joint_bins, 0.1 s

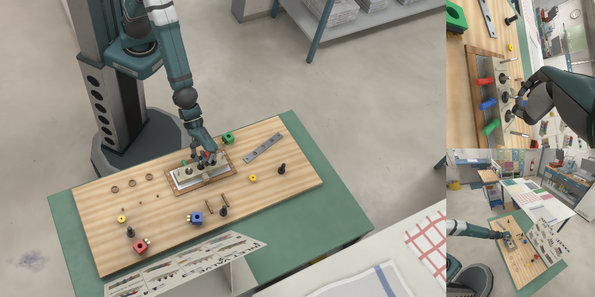R joints 37 23 117 -8 -39, 513 -349 82, 0 -47 -88, 99 -11 5, 0, tips 17 35 106, 19 53 107, 7 44 68. Torso joints 595. Base. Camera 791 -979 1264, -17 51 -84, 90 44 8

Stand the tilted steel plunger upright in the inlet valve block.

128 128 128 128 128 0 128 128 128 128 128 128 128 128 128 128 128 128 128
